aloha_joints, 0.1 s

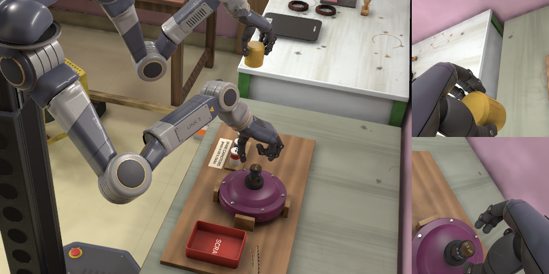R joints 20 53 -76 86 31 -67 34, 538 13 180, 0 0 -100, 90 44 0, 54, tips 15 12 124, 24 81 126, 6 82 125, -10 40 66, -22 39 60. L joints 39 29 -11 104 5 -95 2, 478 420 252, 0 0 -100, -89 -46 0, 49, tips 15 -14 124, 21 -76 125, 4 -81 125, -13 -76 121, -27 -75 109. Torso joints 674. Base. Camera 599 -1160 1123, -13 78 -61, 98 19 4
[0.681, 0.507, -0.185, 1.815, 0.093, -1.659, 0.034, 0.52, 0.015, -0.014, 0.124, 0.021, -0.076, 0.125, 0.004, -0.081, 0.125, -0.013, -0.076, 0.121, -0.027, -0.075, 0.109, 0.348, 0.925, -1.319, 1.497, 0.548, -1.175, 0.598, 0.56, 0.015, 0.012, 0.124, 0.024, 0.081, 0.126, 0.006, 0.082, 0.125, -0.010, 0.040, 0.066, -0.022, 0.039, 0.060, 0.674, 0.000, 0.000, 0.000]

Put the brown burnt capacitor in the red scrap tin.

[0.681, 0.507, -0.185, 1.816, 0.093, -1.660, 0.034, 0.37, 0.014, -0.027, 0.122, 0.021, -0.072, 0.124, 0.004, -0.075, 0.124, -0.012, -0.071, 0.121, -0.027, -0.075, 0.109, 0.356, 0.884, -1.338, 1.463, 0.517, -1.124, 0.587, 0.43, 0.015, 0.019, 0.124, 0.024, 0.077, 0.125, 0.006, 0.078, 0.125, -0.010, 0.040, 0.065, -0.022, 0.039, 0.060, 0.674, 0.000, 0.000, 0.000]
